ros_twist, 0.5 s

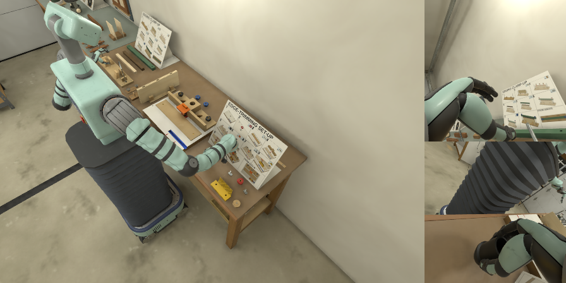R 336 -344 60, 0 0 -100, -50 86 0, 29, tips 13 18 104, 18 60 105, 3 60 105. L 253 618 252, 78 14 -61, -46 -54 -71, 60, tips 12 -3 104, 18 -76 105, 4 -76 105. Base. Camera -125 -911 1182, 39 46 -80, 76 -64 0

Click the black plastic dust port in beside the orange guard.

right_twist: {linear: {x: 0.008, y: 0.018, z: 0.166}, angular: {x: -0.01, y: 0.00, z: -0.26}}
right_gripper: {position: 0.015}
right_thumb: {thumb_x: 0.000, thumb_y: 0.000, thumb_z: 0.000}
right_index: {index_x: 0.000, index_y: 0.000, index_z: 0.000}
right_middle: {middle_x: 0.000, middle_y: 0.000, middle_z: 0.000}
left_twist: {linear: {x: 0.000, y: 0.000, z: 0.000}, angular: {x: 0.00, y: 0.00, z: 0.00}}
left_gripper: {position: 0.061}
left_thumb: {thumb_x: 0.000, thumb_y: 0.000, thumb_z: 0.000}
left_index: {index_x: 0.000, index_y: 0.000, index_z: 0.000}
left_middle: {middle_x: 0.000, middle_y: 0.000, middle_z: 0.000}
cmd_vel: {linear: {x: 0.000, y: 0.000}, angular: {z: 0.000}}
